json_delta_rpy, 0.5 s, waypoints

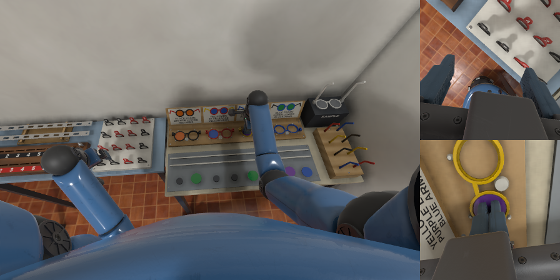R 550 -210 23, 1 0 -100, -100 -1 -1, 5. L 366 400 156, 33 20 -92, 53 -85 0, 94. Base. Camera 89 -2 802, 48 -3 -88, -6 -100 0

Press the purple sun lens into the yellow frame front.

{"right": {"position": {"x": -10.3, "y": -4.4, "z": 20.0}, "rotation": {"roll": 0.1, "pitch": 0.8, "yaw": 0.1}, "grip": 0.48}, "left": {"position": {"x": 3.4, "y": -1.5, "z": -0.2}, "rotation": {"roll": 0.1, "pitch": 0.2, "yaw": 0.0}}, "base": {"forward": -0.3, "left": 0.1, "turn_left": 0.0}}
